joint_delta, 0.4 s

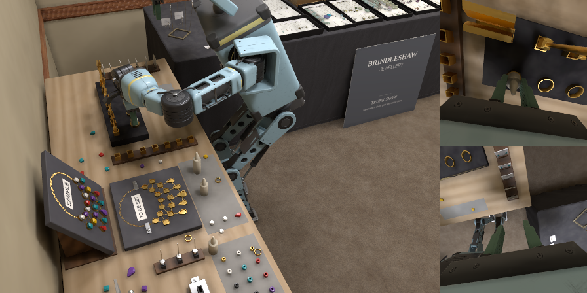R joints 152 70 -92 127 -62 106 -128, 350 -310 279, 1 1 -100, 15 -99 -1, 40. L joints 115 36 -93 99 88 -87 73, 509 160 59, -3 0 -100, 16 -99 -1, 27. Torso joints 395. Base. Camera 439 1396 1033, -17 -71 -68, -98 21 2

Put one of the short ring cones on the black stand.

R500500500500500500500500 L518503515507518478503521 B500500500
